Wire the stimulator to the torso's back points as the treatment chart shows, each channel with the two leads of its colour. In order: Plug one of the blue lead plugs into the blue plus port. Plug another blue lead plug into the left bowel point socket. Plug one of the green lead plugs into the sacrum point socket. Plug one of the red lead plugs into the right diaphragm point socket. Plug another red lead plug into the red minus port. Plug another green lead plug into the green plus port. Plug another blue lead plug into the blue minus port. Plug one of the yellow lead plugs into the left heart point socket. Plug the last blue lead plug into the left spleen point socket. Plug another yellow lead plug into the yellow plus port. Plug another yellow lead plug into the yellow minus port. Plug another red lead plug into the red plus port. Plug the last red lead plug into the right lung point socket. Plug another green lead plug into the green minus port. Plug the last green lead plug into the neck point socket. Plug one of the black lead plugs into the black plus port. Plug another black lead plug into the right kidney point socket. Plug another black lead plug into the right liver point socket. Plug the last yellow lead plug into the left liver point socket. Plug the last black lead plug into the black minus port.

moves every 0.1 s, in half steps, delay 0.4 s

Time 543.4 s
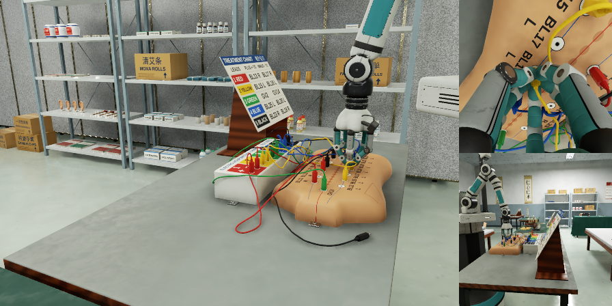C515 R582575496500600500430500572008t500489645i510497645m507510646r492509645l489496646e617418479

R503496500i502499501m501501501r499502501l498499501
R504492501i499500500r500499500l501500501
R506488499
R507480498
R507474498
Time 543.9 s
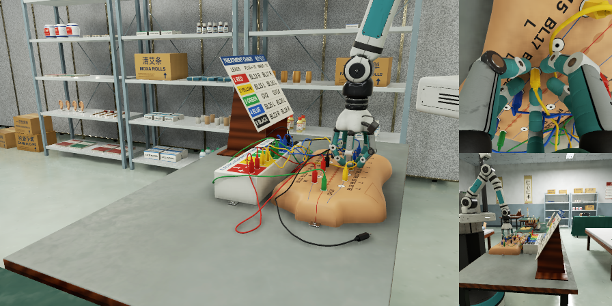C515 R583575496500600500430500572031t500477647i522493647m514519646r486519647l477493646e617418479

R504470498
R501464498
R501456498
R503450500
R501446498
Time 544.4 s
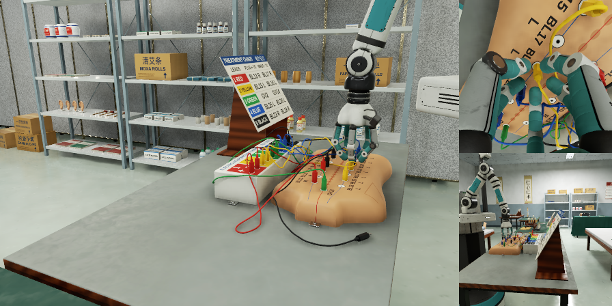C515 R584570496500600500430500572029t500477647i522493646m513518646r486518647l479493647e621414477

R500442490500498500500
R492442460500488500500
R484448428500476500500
R477468401500466500500
R476488387498458499500
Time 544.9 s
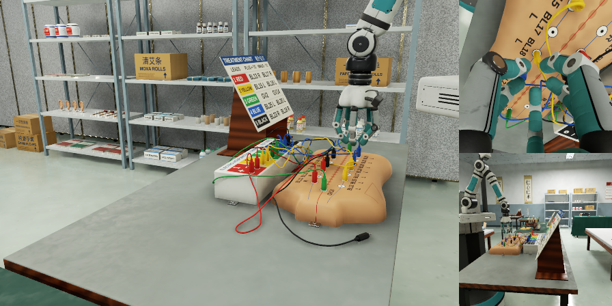C515 R583556495500600500430500571029t500477647i522493646m513518646r486518647l479493647e633407471

R474498383498454499500
R472500385497454500500
R474500383497454500500
R474500383499454502500
R474502383499454502500
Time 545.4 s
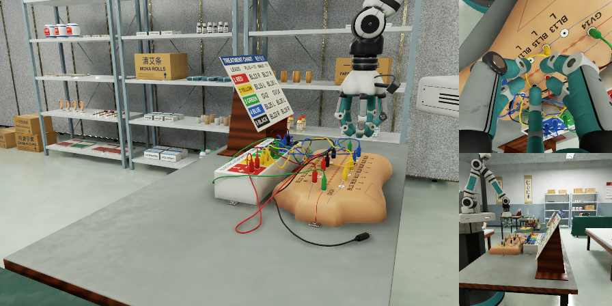C515 R577549469500600501411500545029t500477647i522493646m513518646r486518647l479493647e637405459

R474510386497454500500
R475536397497454500500
R480566417498452499500
R488594451498452499500
R495610481497454500500
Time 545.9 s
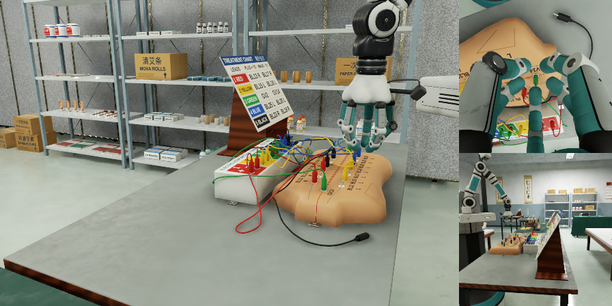C515 R569550437500600501400500503029t500477647i522493646m513518646r486518647l479493647e631407448

R500604497497456500500
R503588503499458502500
R503566503499466502500
R503546503499478502500
R500522503
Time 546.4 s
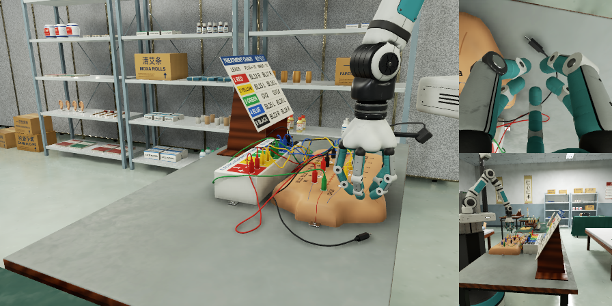C515 R566576424501600501410501456029t500477647i522493646m513518646r486518647l479493647e610421438

R502506501499498502500
hold
hold
hold
hold
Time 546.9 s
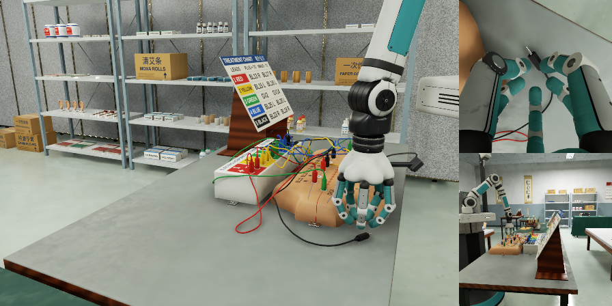C515 R566585424500600500417500444029t500477647i522493646m513518646r486518647l479493647e603428436

R500498503
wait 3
Rt500486500i498501500m499498500r502498500l502501500
hold
Rt500485500
Rt500491500
Rt500495500
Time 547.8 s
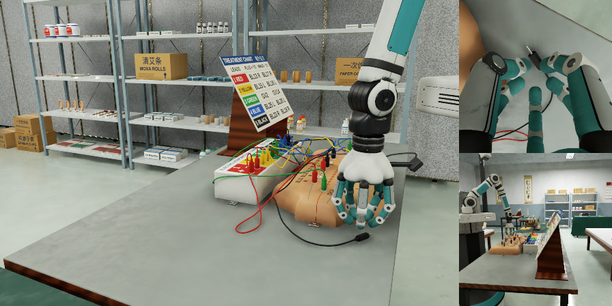C515 R566585425500600500417500444029t500477647i522493646m513518646r487518647l479493647e603428436

hold
hold
hold
hold
R500508497501504498500
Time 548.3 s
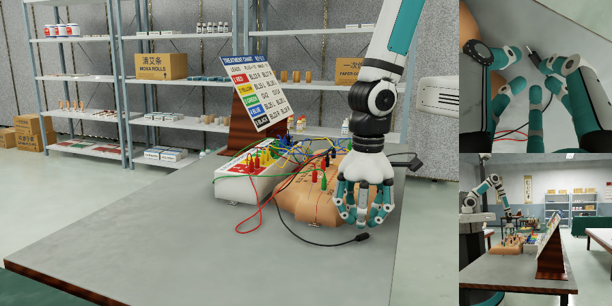C515 R566585425500600500417500444038t500459647i520494646m512516646r488516647l481494647e603428436

R496516492501508498500
R495520491501508498500
R494520492501508498500
R498520496
R500520500
R502518501
R502512501
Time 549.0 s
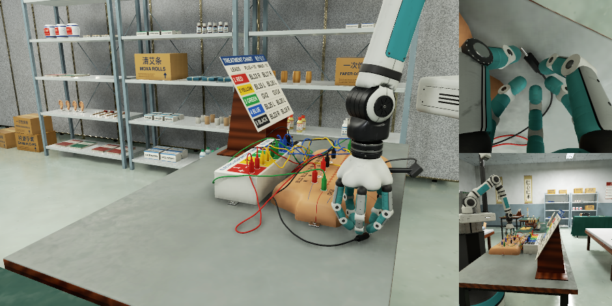C515 R565588423501600501414502449038t500459647i520494646m512516646r488516647l481494647e600432434

hold
hold
Rt500501499
Rt500502499
Rt500502499
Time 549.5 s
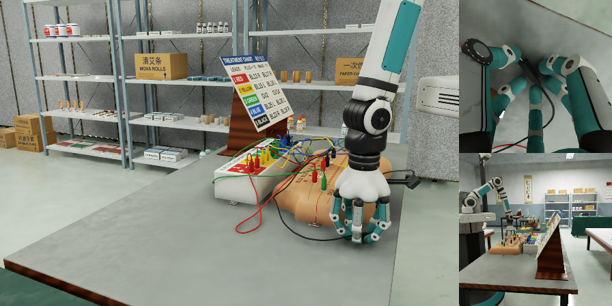C515 R565593422502600501413502450038t500459647i520494646m512516646r488516647l481494647e597435433

Rt500501500
Rt500499501
hold
hold
hold
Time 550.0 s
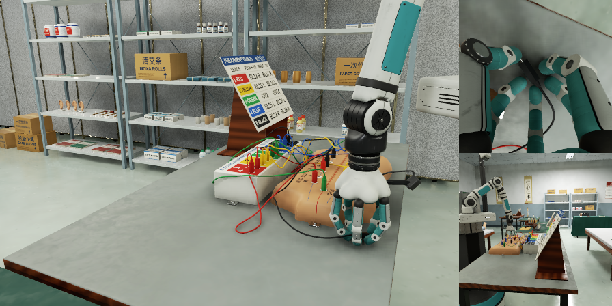C515 R565593422502600501413502450037t500461646i520494646m512516646r488516647l481494647e597435433

Rm496495500r503495500
Rt500500499
Rr503496500
hold
Rt500500501
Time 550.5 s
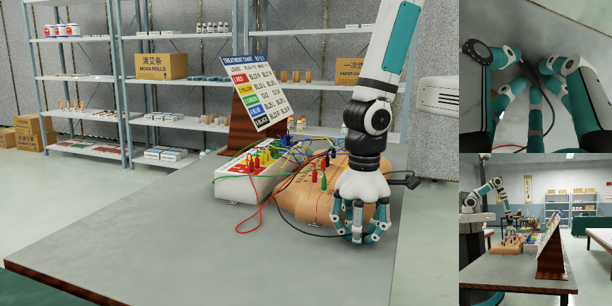C515 R565593422502600501413502450037t500459647i520494646m512516647r489516647l481494647e598435433

hold
hold
hold
Rt500500499
hold
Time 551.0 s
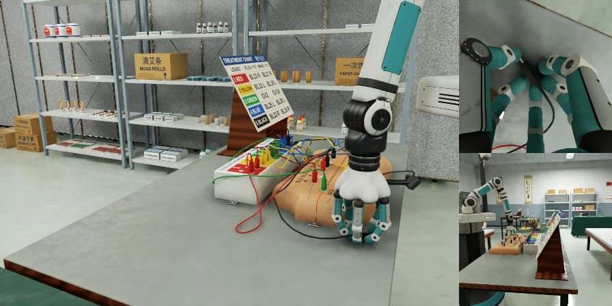C515 R565593422502600501413502450030t500459647i520494646m508511646r491512647l481494647e598435433

Rt500500498
Rt500499500
hold
R502490501
R502474501t500500501
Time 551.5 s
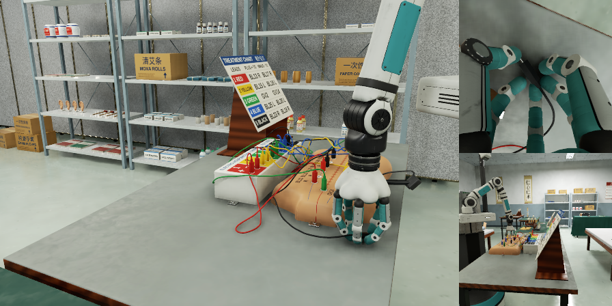C515 R565593422502600501413502450030t500460646i520494646m508511646r491512647l481494647e598435433

R502474501
hold
hold
R500498500
hold
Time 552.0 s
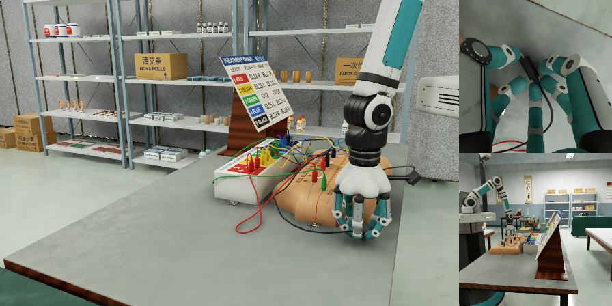C515 R565589423502600501413502450031t500459647i520494646m508511646r491512647l481494647e600432434

hold
hold
hold
R502498501t500504500i498501500m498498500r502497500l503501500
Rt500506500i496501500m497496500r503496500l505502500
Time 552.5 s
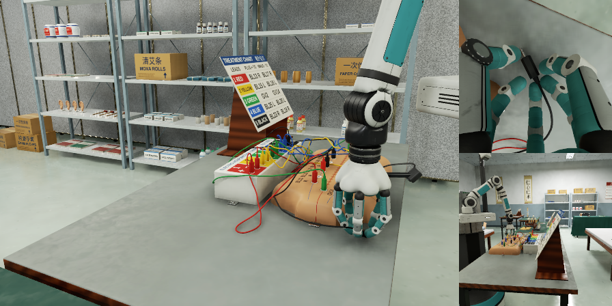C515 R564589422502600501413502450031t500459647i520494646m508511647r491512647l481494647e600432434

R502496501t500506500i496501500r503496500l505502500
Rt500506499i495501500m496495499r504495499l506502499
R502494501t500506499i495502500m499500499r505494501l506502499
R502492501t500506500i495502500r504497501l506502500
R502488501i495502499r502500498
R502484501t500504500i494502499l506502499
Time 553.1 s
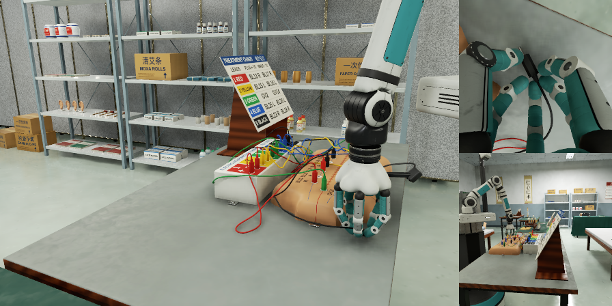C515 R564589422502600501413502450023t500465647i516495647m508509647r492509648l485495647e600432434

R502480501t500505500i499501499l502501499
R502474501t500505500
R497456500499500502500t500505500
R489436501497500503500t500505500
R479414504t500505500
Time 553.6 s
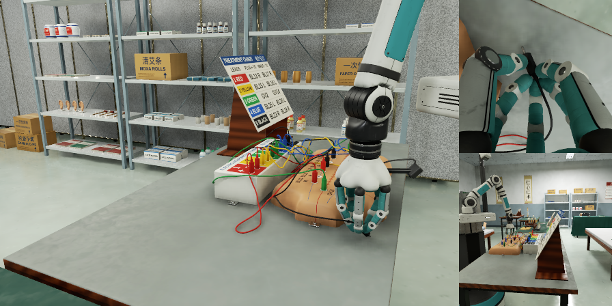C515 R564586422502600501413502450018t500472646i511496647m508510647r494509648l490496648e602429434

R471398507t500505500
R458394517500492500500t500505500
R446400528500484500500t500505500
R436414541500478500500t500505500
R428424550500474500500t500505500
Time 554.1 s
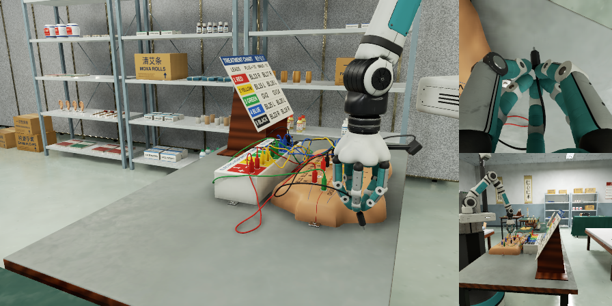C515 R560566423500600500413500450012t500481647i512496647m508510647r494509647l490496647e613418439

R430430561501470498500t500505500
R438434570503470500500t500506500
R461446587502470501500t500506499
R482456601500470500500t500507499
R506466610500472500500t500508499
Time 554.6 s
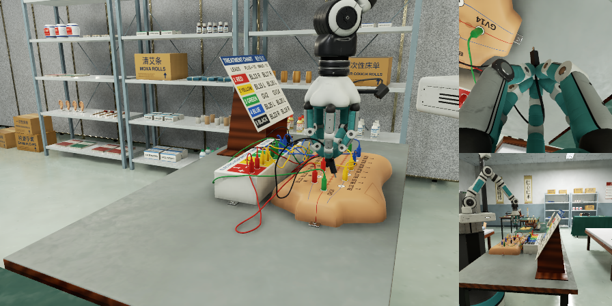C515 R544545433500600499424500435009t500487647i512496647m508510647r494509647l490496647e618413447

R523476611502472501500
R530482612502470501500t500509499
R530486612500470500500t500512495i490502495m494492495r506490494l512502494
R529490614500470500500t500521485i475507484m484479483r515477482l527507482
R529494614503470500500t500530474i464510470m478469469r522467467l539510467
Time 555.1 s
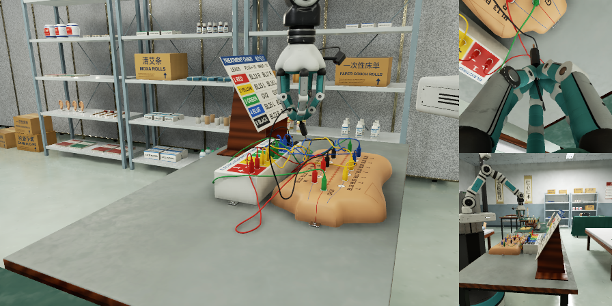C515 R538533459500600499446500416006t500492649i513497647m508510647r494510648l489498648e622411457

R530498612503470500500t500531473i463511467m477469466r523467464l540510463
R529502614503470500500t500530475i465511468l539511464
R529504614503470500500
R527506612500470500500
R523510614500470500500
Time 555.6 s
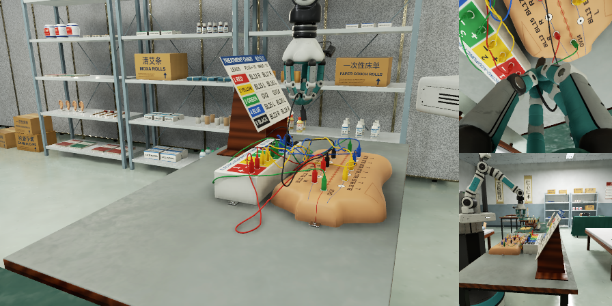C515 R545530490500600499472499404000t500496647i510497645m506507645r496506646l491498647e626410468

R519516613503470500500
R512522613503470500500
R504530609502472501500
R500550598502472501500
R498570581502470501500
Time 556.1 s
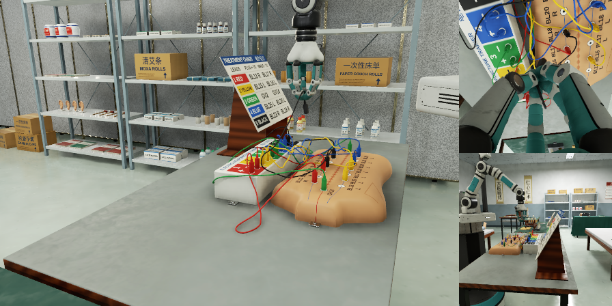C515 R552532522500600499500499400000t500496647i509497645m506507645r496506646l491498647e624414480

R500582551502470501500
R500582523503472500500
R502566504503480500500
R503546497502488501500
R503522497502494501500
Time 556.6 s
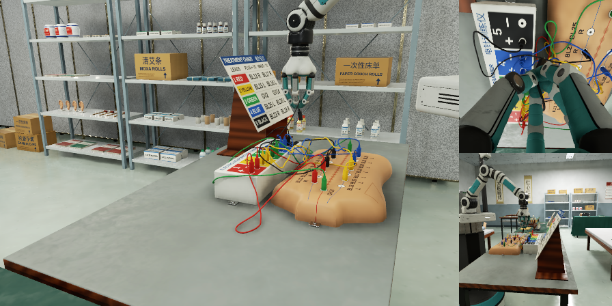C515 R552547549500600499528499404000t500496647i509497645m506507645r496506646l491498647e616427496

R503506500502498501500
R501498498
hold
hold
hold
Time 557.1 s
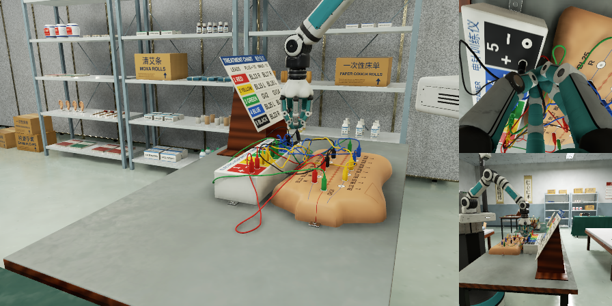C515 R552560551501600500541500409000t500496647i509497645m506507645r496506646l491498647e612433499

R504498498
hold
R503496497
hold
hold
hold
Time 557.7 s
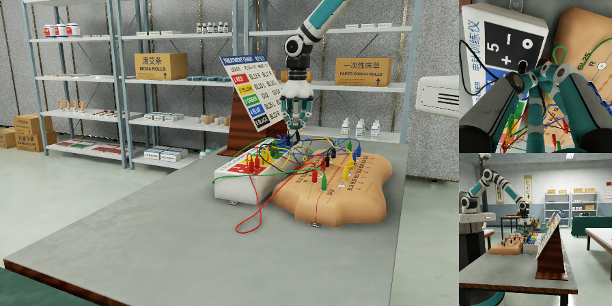C515 R552560550500600500541500409000t500496647i509497645m506507645r496506646l491498647e612433499

R502492501
R499488504
R493488512
R488490518
R485494521
R486498520
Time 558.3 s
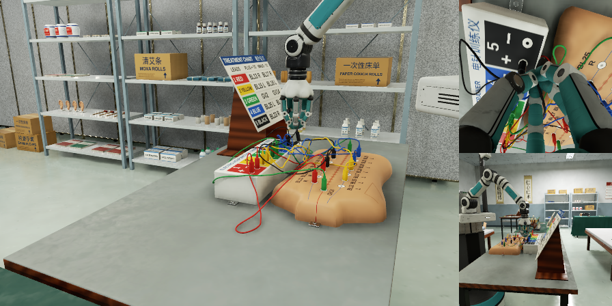C515 R551559551500600500541500409000t500496647i509497645m506507645r496506646l491498647e612432499

R489502517
R491502514
R494502508
R496502505
hold
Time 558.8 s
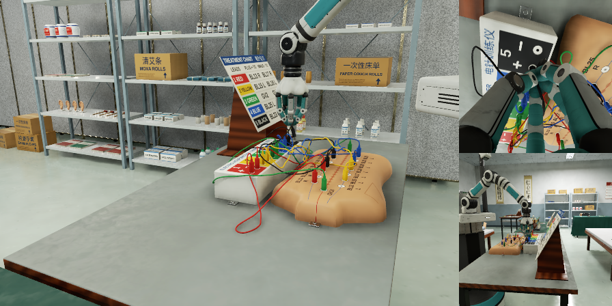C515 R548558556500600500541500409000t500496647i509497645m506507645r496506646l491498647e610436502

hold
hold
R503498500
R502500501
hold
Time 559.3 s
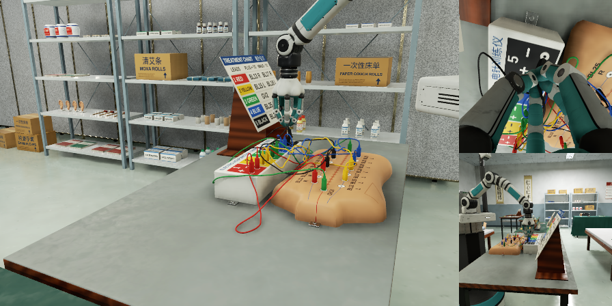C515 R546559558500600500541500409000t500496647i509497645m506507645r496506646l491498647e609438503

R503502500
R503502500
R504504498
R504506498
R507508498
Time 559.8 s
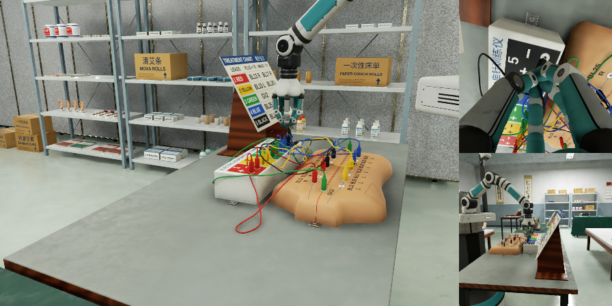C515 R546560558500600500541500409000t500496647i509497645m506507645r496506646l491498647e609439503

R511504496
R517502495r522469466
R521500494
R519500495
R514502496
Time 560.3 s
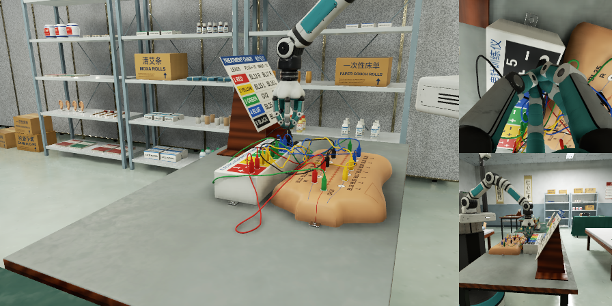C515 R547561558500600500541500409000t500496647i509497645m506507645r496506646l491498647e609439503

R507504498
hold
hold
hold
Rt500529477m478471468
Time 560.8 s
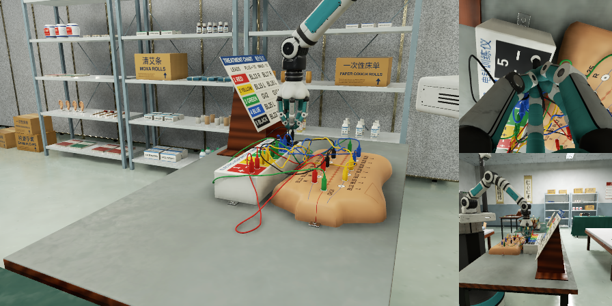C515 R550562557500600500541500409000t500496647i509497645m506507645r496506646l491498647e611437503

Rt500520484i474508479m483478478r516477477l529508476
Rt500499496i492502494m495494493r504494493l509502492
Rt500487499i507497500m504507500r494508500l493497499
Rt500485501i509497501m505509501r493510501l492497500
Rt500487501i507499502m506510503r492511503
Rt500494501m503506502r495506502
Rt500499500m501502501r498502501
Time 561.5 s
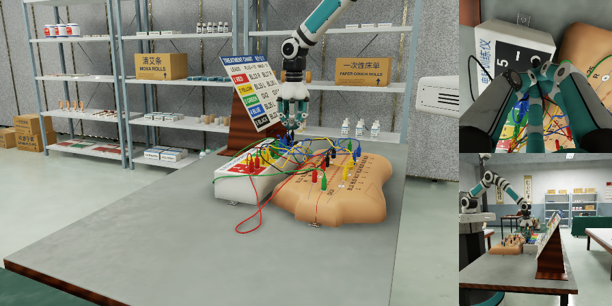C515 R550562557500600500541500409002t500491646i511495645m507508644r495507644l489496646e611437503

Rr500499500
Rm500499500
hold
hold
hold
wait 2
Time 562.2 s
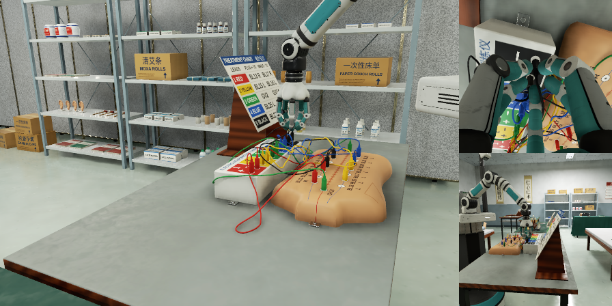C515 R550562557500600500541500409023t500480647i518494647m512516647r489515647l482494647e611437503

hold
R503510500
R503524500
R503526500
R501520498
R501512498
R501506498
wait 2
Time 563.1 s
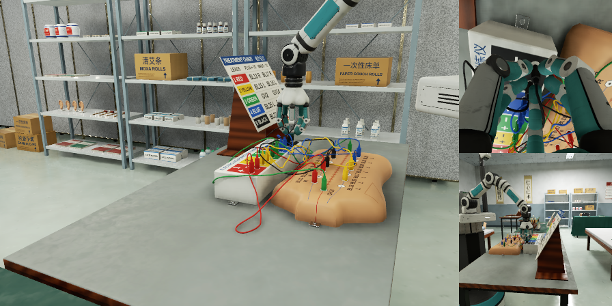C515 R550568557500600500541500409023t500480647i518494647m512516647r489515647l482494647e609440504

hold
Rt500503500i497501500m498498500r501498500l502501500
Rt500506500i494502500m497496500r503496500l505502500
Rm497496500
Rt500506500i494502500m497496500r503496500l505502500
R504498498t500506500i494502500m497496500r503495500l506502500
Rt500506499i494502499m496495499r501499499
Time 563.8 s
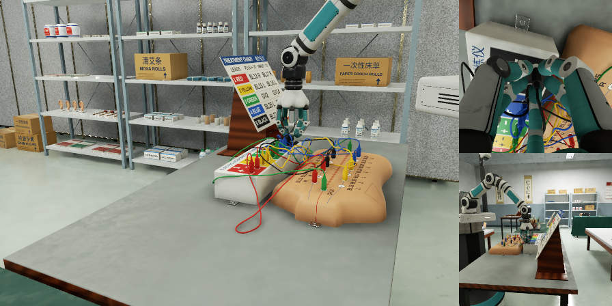C515 R550569557500600500541500409019t500483647i516495647m510514647r490514647l484495647e609441505

Rt500504499i497501499m499498499r502498499l502500499
Rt500515491i480506487m488484488r512484488l519506488
Rt500524483i467510473m480473475r521472475l532510474
Rt500527480i464511469m478470471r522470471l535511470
hold
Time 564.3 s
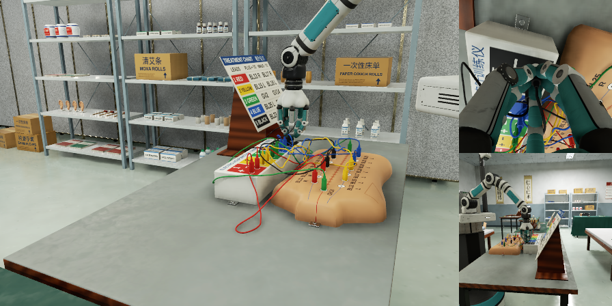C515 R550569557500600500541500409011t500489648i512497648m508511648r491512648l488497648e609441505

Ri465511469m478471470r522470470
Rt500526480i464511468l535511469
Rt500527480m478470469r523470469
Rt500527479i463512466m477470468r524469468l536511468
Rt500528479m477469467r524469467l536511467
R503498500t500528478i462512464m477469466l537511466
R503502500m476468465r524468465l537512465
R503506500
R501510498
R501512498
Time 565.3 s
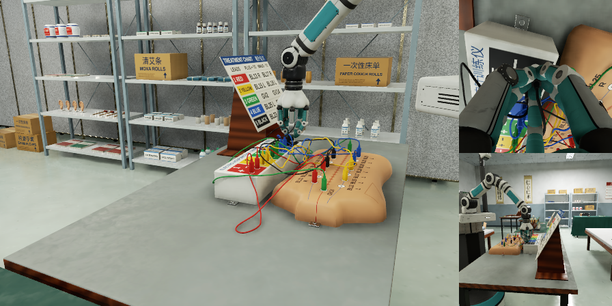C515 R550569557500600500541500409006t500491647i510497647m507509647r492509647l490497647e609441505

R504514498
R504514498
hold
R504508498
hold
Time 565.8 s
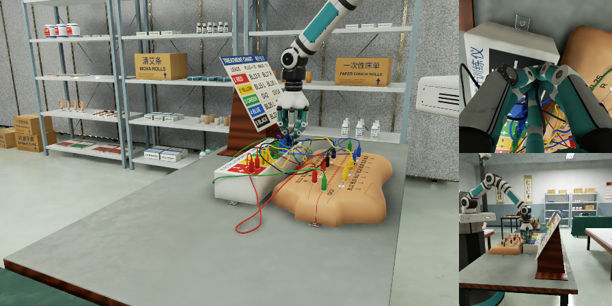C515 R550570557500600500541500409006t500491646i510497647m507509647r492509647l490497646e608442505

hold
R504504498t500527479i463512466m477469467r524469467l536511467
R504500498t500518486i473508477m483478478r518478478l526508478
Rt500500496i495501493m496495493r505495493l505501493
Rt500489500i509497499m504507500r496507500l491497500
R503498500t500488501i511496500m505509501r495509501l489496501
Rt500488502i512497502m506510502r494510502l489497502
Rt500495501i507498502m503505501r495509502l494498501
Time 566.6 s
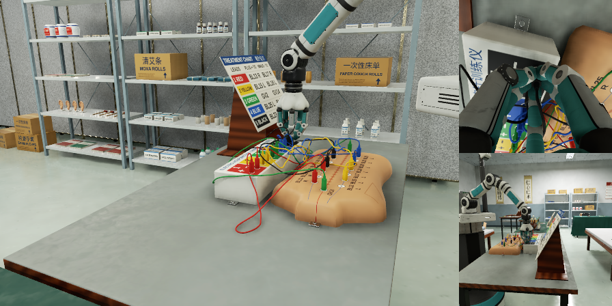C515 R550571557500600500541500409007t500490646i510497647m508509646r492509647l490497646e608442505

R501496496t500499500i502500501m501501500r495508502l498500500
R501494496t500501500r495506502l501500500
R501488498t500501500
R501480498r495501501
R501472498
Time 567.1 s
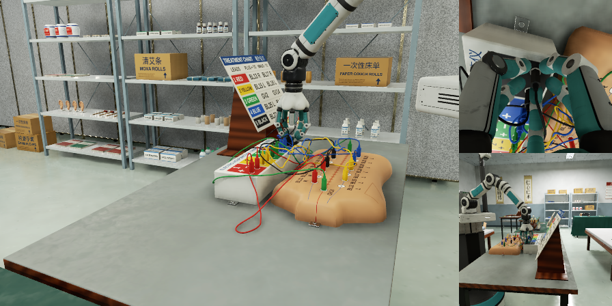C515 R550571558500600500541500409028t500477647i522493647m513518647r489518646l479493647e608442505

R504464498r500498500
R503458500r503497500
R503450500
R503442500
R504432498r501498499
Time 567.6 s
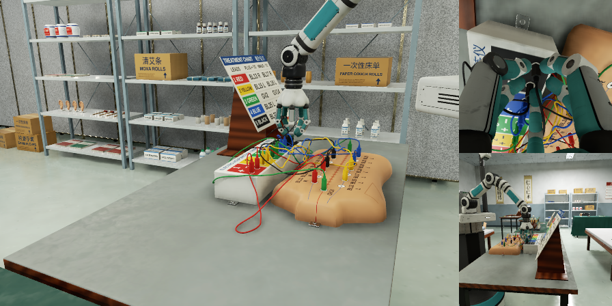C515 R550566557500600500541500409031t500478647i521493647m513518647r484521647l480493647e610439504

R503426497
R501426498
R503434500
R503460500
hold
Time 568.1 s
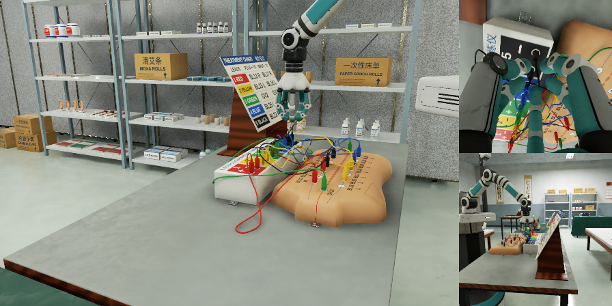C515 R550549557500600500541500409028t500478647i521493647m513518647r487518647l480493647e614431500

R501498498
hold
R505496494t500499500i501499500m501501500r499502500l498500500
R513492472500496500500t500495500i504498500m503504500r497504500l495499500
R520488447500492500500t500492500i508497500m505507500r495507500l492498500
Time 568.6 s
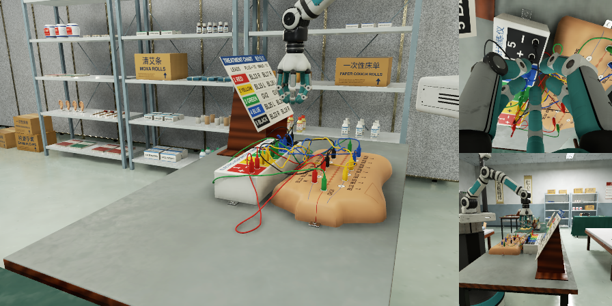C515 R550540557500600500541500409028t500478647i521493647m513518647r487517646l480493647e617428498

R530484422500490500500t500491500i509497500m506508500r495508500l491497500
R537482401500488500500
R540480391500486500500
R542478385499486502500m501501500
R543478383497486500500
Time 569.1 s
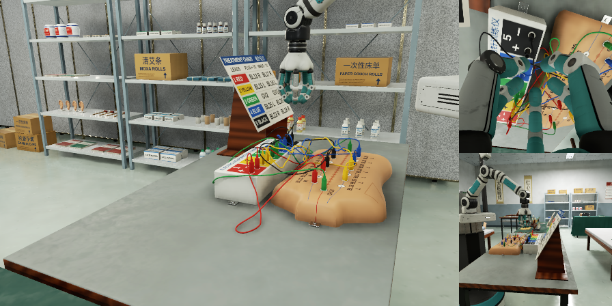C515 R552538549500600500544500410038t500472647i526492647m516522646r484522646l475492647e620421491

R543478383498486499500
R542478385498486499500
R544478386498486499500
R538482399498486499500
R531484414498488499500
